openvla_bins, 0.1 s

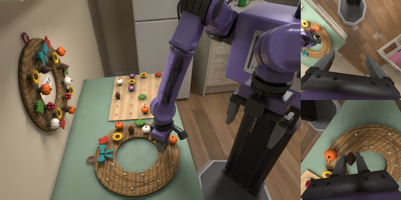R 52 186 816, 6 76 65, -50 58 -64, 31. L 242 70 486, 4 77 64, 67 45 -59, 94. Base. Camera 738, -5 -77 -64

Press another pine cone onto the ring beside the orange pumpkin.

128 132 130 128 128 128 1 128 128 128 128 128 128 255 128 128 128
